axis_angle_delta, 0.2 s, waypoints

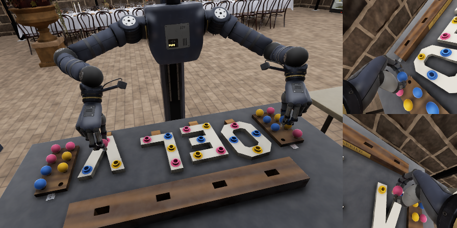R 571 -377 125, 1 0 -100, 98 -19 1, 25, tips 15 27 124, 24 67 125, 6 67 125, -10 43 57, -22 41 51. L 611 289 119, 0 0 -100, -93 36 0, 26, tips 15 -26 124, 24 -66 126, 6 -68 125, -10 -41 60, -22 -41 54. Base. Camera 1083 -210 553, -81 13 -57, 19 98 -6

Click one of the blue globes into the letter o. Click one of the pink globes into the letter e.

right position: -1.7 5.0 0.0; rotation: -0.05 0.10 0.99 3.0; gripper: 1.0; thumb: 0.1 1.0 -0.2; index: 0.0 -0.6 -0.1; middle: 0.0 -0.4 -0.1; ring: 0.0 0.0 0.0; little: 0.0 0.0 0.0
left position: -1.2 -1.9 0.5; rotation: -0.01 -0.03 1.00 1.3; gripper: 1.0; thumb: 0.1 -0.9 -0.2; index: -0.1 0.6 -0.1; middle: 0.0 0.4 -0.1; ring: 0.0 -0.1 -0.2; little: 0.0 -0.1 -0.2
base: 0.0 0.0 0.0
